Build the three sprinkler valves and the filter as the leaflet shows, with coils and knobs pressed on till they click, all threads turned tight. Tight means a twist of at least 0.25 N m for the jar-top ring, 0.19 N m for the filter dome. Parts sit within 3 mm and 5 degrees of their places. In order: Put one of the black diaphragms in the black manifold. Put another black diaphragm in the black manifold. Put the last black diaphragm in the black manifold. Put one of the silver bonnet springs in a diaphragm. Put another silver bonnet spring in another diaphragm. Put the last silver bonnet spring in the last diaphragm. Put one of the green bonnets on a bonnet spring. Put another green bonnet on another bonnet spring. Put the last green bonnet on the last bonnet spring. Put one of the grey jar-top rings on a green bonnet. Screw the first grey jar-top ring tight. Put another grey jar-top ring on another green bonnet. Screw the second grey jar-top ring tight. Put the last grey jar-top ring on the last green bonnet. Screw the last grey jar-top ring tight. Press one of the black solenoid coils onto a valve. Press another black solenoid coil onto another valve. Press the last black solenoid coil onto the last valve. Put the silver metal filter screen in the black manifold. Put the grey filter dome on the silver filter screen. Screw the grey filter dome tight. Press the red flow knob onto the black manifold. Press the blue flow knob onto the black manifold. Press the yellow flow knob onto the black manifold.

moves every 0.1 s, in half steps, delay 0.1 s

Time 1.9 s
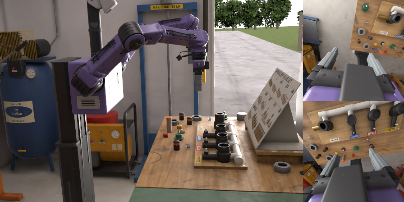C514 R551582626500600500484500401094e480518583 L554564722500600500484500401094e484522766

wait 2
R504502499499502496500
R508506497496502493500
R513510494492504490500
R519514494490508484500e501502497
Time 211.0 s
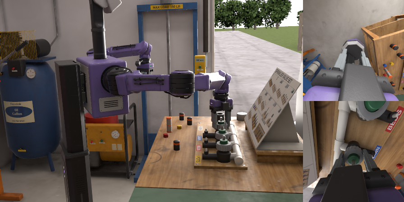C514 R576627619500600500404500473057e525561553 L488599751500600500578500438041e410555779

hold
R500500500500500500510
hold
hold
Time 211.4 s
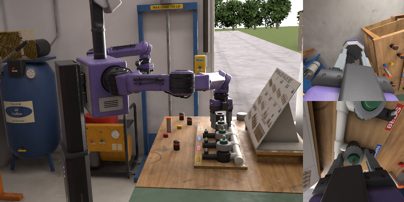C514 R576627619500600500403500475067e525561553 L489599751500600500578500438041e410555779

hold
R500500500500490500500
R500500500500452500500
R500500500500412500500e499516496
R500500500500384500500
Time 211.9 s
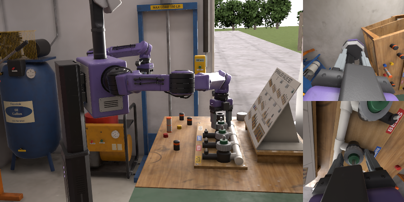C514 R576627619500600500408500460067e525561553 L489599751500600500578500438041e410555779

R500500500500376500500
R500500500500374500500
R500500500500374500500e499514498
R500500500500376500500
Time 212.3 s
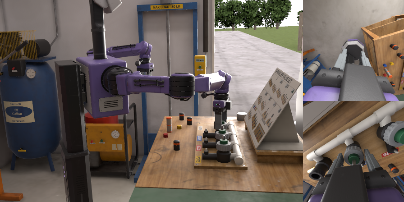C514 R576627619500600500461500408067e525564553 L489599751500600500578500438041e410555779

R500500500500376500500
R500498500500374500500e500514500 Le501500502
R500500500500374500500
R500502500500374500500
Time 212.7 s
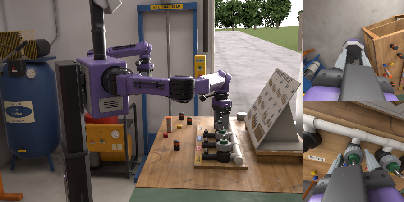C514 R576627619500600500537500407067e525566553 L489599751500600500578500438041e410556779

R500502500500376500500e501514502
R500500500500376500500
R498500501500374500500e501516502
R500498500500374500500 Le499492498
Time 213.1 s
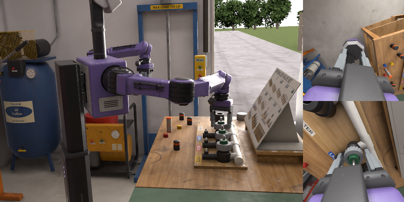C514 R576628619500600501591500459067e525569552 L489599751500600500578500438041e410556779

R500500500500374500500
R500500500500376500500e501514504
R500500500500376500500
R500500500500374500500
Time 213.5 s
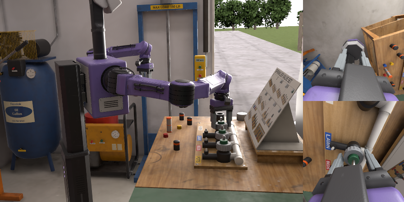C514 R576628619499600500594500535067e525571553 L489599751500600500578500438041e410555779

R499500498500374500500e497514499
R499500498500374500500
R500500500500376500500
R500500500500376500500e498516501
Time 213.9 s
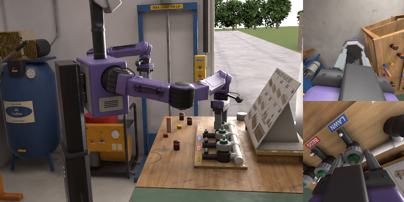C514 R576628619499600500542500591067e525573553 L488599751500600500578500438041e410555779

R500500500502376499500
R500500500502374499500
R500500500500374500500e499514503
R500500500500374500500
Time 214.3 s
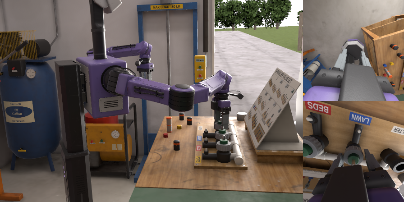C514 R576627619500600500466500594067e524575553 L489599751500600500578500438041e410555779

R500500500500378500500
R500500500500394500500e499514503
R500500500500416500500
R498500501500440500500
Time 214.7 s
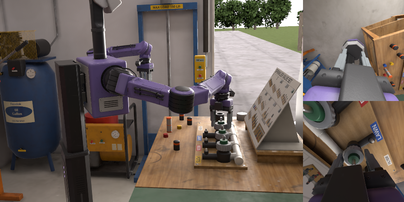C514 R576628619500600500413500549067e524577553 L489599751500600500578500438041e410555779

R500500500500460500500
hold
R500500500500492500500
hold
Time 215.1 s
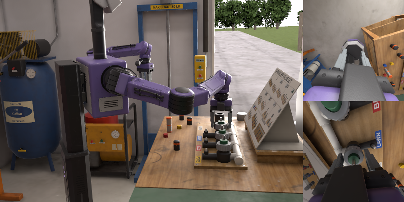C514 R576628619500600499404500527067e524579554 L489599751500600500578500438041e410555779

R500500500500500500460
R500500500500500500460
R500500500500500500460
R500500500500500500490
R500500500500512500490
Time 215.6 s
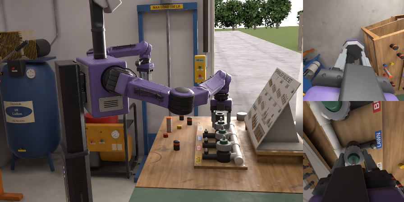C514 R576628619500600499404500527056e524579554 L488599751500600500578500438041e410555779

R500500500500550500490
R500500500500592500500e499494496
R500500500500620500500
R500500500500628500500
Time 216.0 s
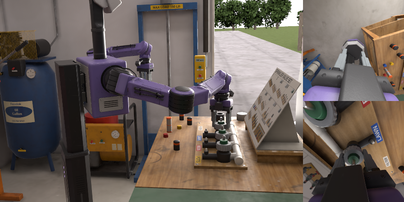C514 R576628619500600500419500559056e524578554 L489599751500600500578500438041e410555779

R500500500500630500500e502488499
R500500500500630500500
R498500501500632500500
R498500501500632500500e502486499
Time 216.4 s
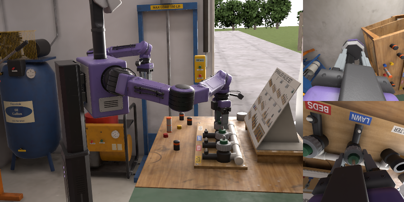C514 R576628619499600500486500599056e525576553 L489599751500600500578500438041e410555779

R498500501500630500500
R498500501500630500500e499490496
R498500501500630500500
R499500503500630500500e503488501
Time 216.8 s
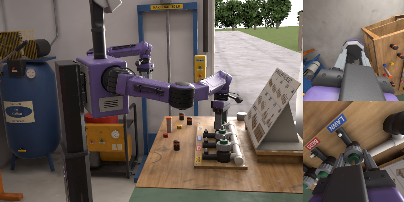C514 R576628619500600500562500578056e525573553 L489599751500600500578500438041e410555779

R499500503500630500500
R499500503498630501500e503488503
R501500502498632501500
R501500502498632501500e500494500
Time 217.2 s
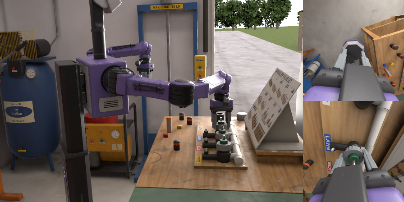C514 R576628619500600501600500510056e525570552 L488599751500600500578500438041e410555779

R501500502500630500500
R501500502500630500500
R501500502500630500500
R501500502500630500500e504490505
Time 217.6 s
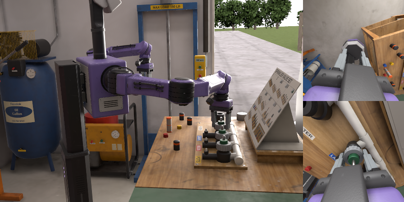C514 R576628619500600500576500434056e525569552 L488599751500600500578500438041e410555779

R501500502500630500500
R503500501500630500500
R503500501500632500500e503488503
R503500501500628500500
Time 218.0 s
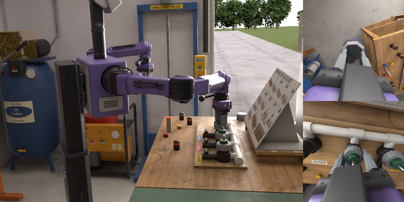C514 R575628619500600500505500400056e525566552 L488599751500600500578500438041e410555779

R503500501500616500500
R503500501500600500500
R502500499500580500500e500492500
R502500499500566500500
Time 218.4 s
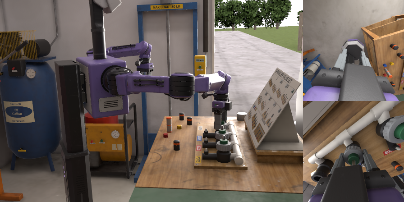C514 R575628619500600500440500420056e525564553 L488599751500600500578500438041e410555779

R502500499500552500500
R502500499500544500500
R502500499500534500500
R502500499500528500500
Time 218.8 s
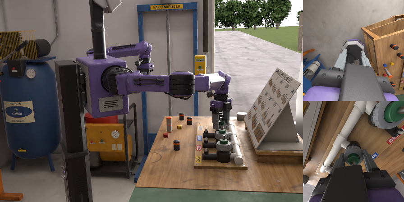C514 R576628619500600500417500444056e525562553 L488599751500600500578500438041e410555779

R502500499500524500500e499506498
R502500499500522500500
R502500499500522500500
R502500499500524500500
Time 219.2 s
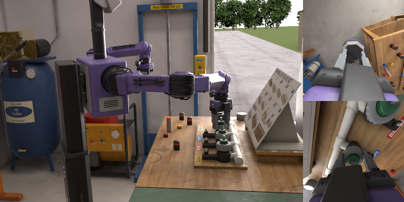C514 R576628619500600500410500455056e525563553 L488599751500600500578500438041e410555779

R500500500500498500500
hold
hold
hold
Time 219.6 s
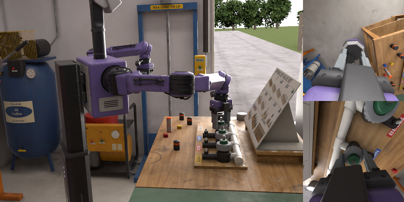C514 R576628619500600500409500458056e525562553 L489599751500600500578500438041e410555779

hold
R500500500500496500513
hold
hold
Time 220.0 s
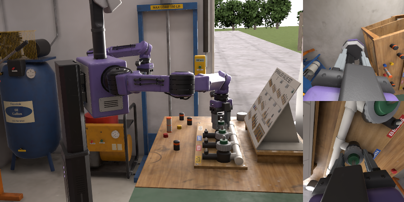C514 R576628619500600500410500457069e525562553 L489599751500600500578500438041e410555779

hold
R500500500500494500500
R500500500500474500500
R500496500500456500500
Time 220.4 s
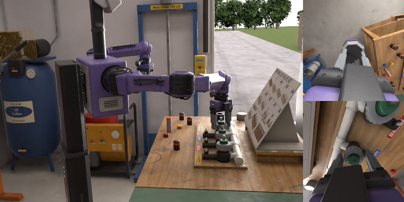C514 R576628619500600500411500454069e525562553 L488599751500600500578500438041e410555779

R500482500500460500500
R498462501e496492495
R498434501500492500500e497486497
R498416505500496500500
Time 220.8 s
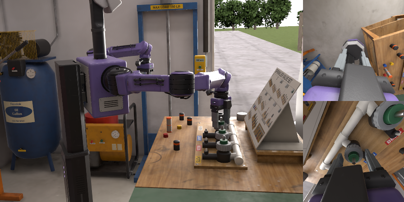C514 R576624620500600500422500437069e525562553 L489599751500600500578500438041e410555779

R490420527500484500500
R478438552500472500483
R467468577498462501500
R462492591498458501500e528496552
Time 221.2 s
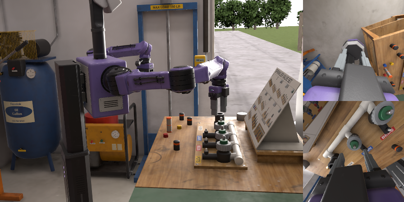C514 R573611625501600500430501429052e526558554 L488599751500600500578500438041e410555779

R459512597500458500500e530506557
R459522597501456502500e529512560
R458530595501458502500e528516564
R458532595500456500500
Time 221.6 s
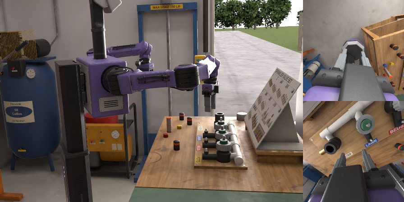C514 R566613642500600499451500413052e531557564 L489599751500600500578500438041e410555779

R458536595502458499500
R458538595502456499500
R460540594502458499500e516528573
R460540594502456499500e513532576
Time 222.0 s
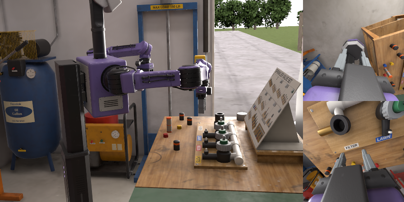C514 R559619659500600500476500403052e535560577 L489599751500600500578500438041e410554779

R462540591500458500500e509532582
R462540591500458500500e504526579
R462538585500460500500e499530578
R467534577502464499500
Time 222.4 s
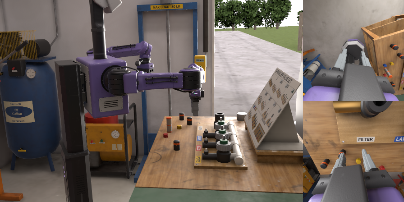C514 R552627676500600499502499400052e537565592 L489599751500600500578500438041e410555779

R474524560502472499500
R481518544502480499500
R489510525502488499500
hold
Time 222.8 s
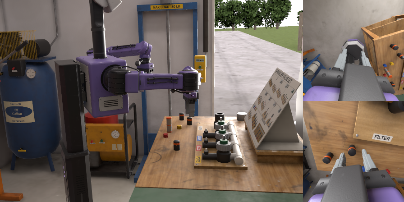C514 R547631686500600499519500402052e536569603 L489599751500600500578500438041e410554779

hold
hold
R502512499500502500500
R502526499
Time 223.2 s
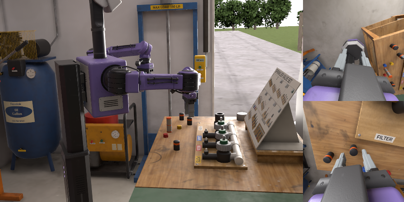C514 R547632687500600500521500402052e536569604 L489599751500600500578500438041e410554779

R500538500500502500500e498526501
R499540498
R500534500
R499524498
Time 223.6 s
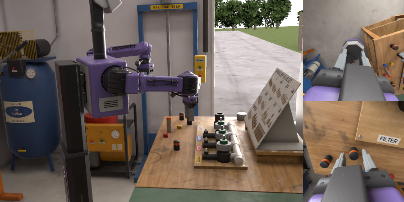C514 R547638687500600500520500402052e536573604 L488599752500600500578500438041e410555779

R500512500
hold
hold
R500500500500500500460
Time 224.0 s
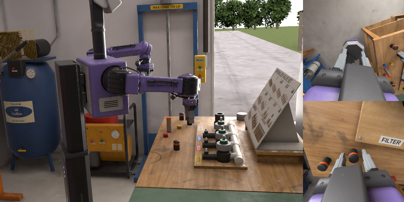C514 R547640687500600500520500402052e536574604 L488599751500600500578500438041e410555779

R500500500500500500460
R500500500500500500463
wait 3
R501484497
R502468489500502500500
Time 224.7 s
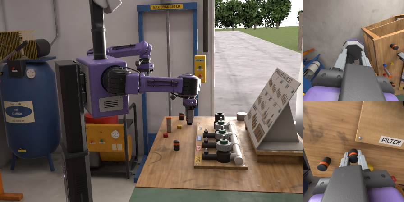C514 R547640687500600500520500402027e536574604 L489599751500600500578500438041e410555779

R509452465500504500500e507478464
R514444436500508500500e508472438
R521442408500510500500e506472413
R526442392500512500500e500468396
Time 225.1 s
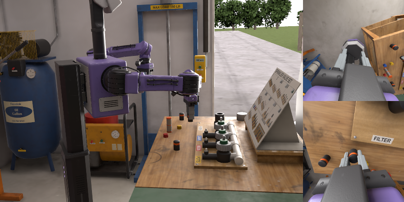C514 R548633682500600500518500402027e537571598 L488599752500600500578500438041e410555779

R529446382499512503500e493470388
R530450378499514503500e484474391
R529454376499514503500e476474394
R529456376498514501500e470478394
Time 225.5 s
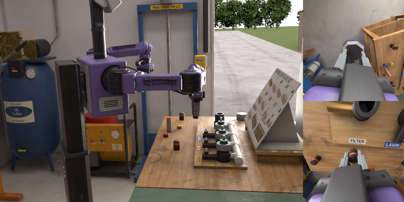C514 R553624662500600501510501401027e536565579 L488599751500600500578500438041e410555779

R529458374498512501500e463482399 Le500496500
R530460373498512501500e456486403
R530466371498512501500e452496409
R530466373498514501500
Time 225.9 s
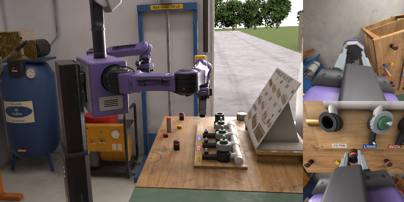C514 R558616640500600501502501400027e529562560 L488599751500600500578500438041e410555779

R530470371498512501500
R532476371498514501500
R531480369498512501500
R530484371498512501500
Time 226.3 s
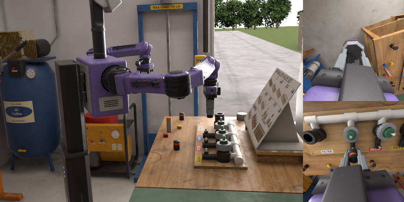C514 R564611617500600501495501400027e520561546 L489599751500600500578500438041e410554779

R529490380498512501500
R526498396500510500500
R519504420500508500500
R514506442500506500500
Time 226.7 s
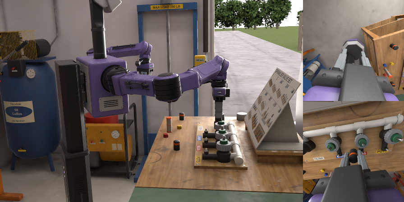C514 R569609596500600500487500401027e510562536 L488599751500600500578500438041e410554779

R508504468
hold
hold
hold
